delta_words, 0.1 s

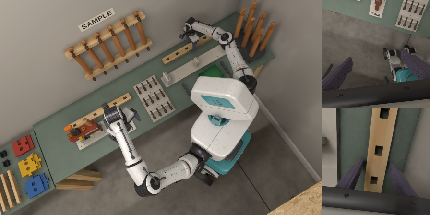R 35 1609 1020, 0 100 0, -49 0 87, 67. L -291 1146 278, 0 100 0, 60 0 80, 128. Base. Camera 1631, -11 94 32, 99 12 0

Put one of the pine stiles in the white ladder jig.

R down 8 tipaway 0 L right 0
